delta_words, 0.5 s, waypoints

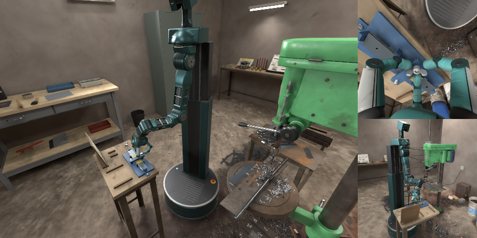R -267 683 801, -3 100 -2, 83 1 -55, 29, tips 0 -22 136, 20 11 136, -20 12 136. Base. Camera 1503, -2 47 88, 100 4 0

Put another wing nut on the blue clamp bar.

R left 5 up 23 away 3 cw 1 open 2t500499500i502501500m499500500 B500500500
